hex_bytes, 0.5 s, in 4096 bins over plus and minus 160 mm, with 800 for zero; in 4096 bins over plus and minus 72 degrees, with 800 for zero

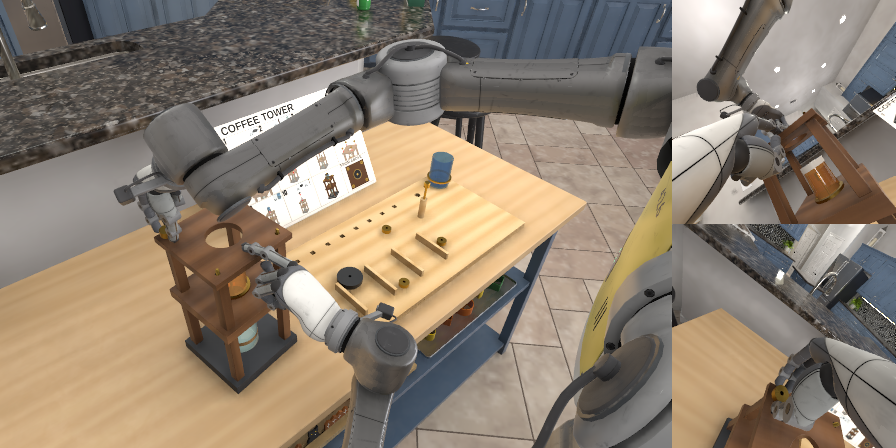R -260 514 582, 0 100 0, -65 0 76, 20, tips 16 32 134, 25 69 135, 6 68 135, -11 44 63. L -106 585 523, -75 49 45, 42 87 -24, 0, tips 27 -85 102, 31 -119 131, 5 -44 70, -11 -40 63. Base. Camera 836, 2 65 76, 100 -2 0

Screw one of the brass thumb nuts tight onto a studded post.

7FB8127FA7FB7FE2A5D608058258017FF7C48007FF7D68008007E986D807800800800800800FFF8008008007FC7F37FA800800800800800800800800800
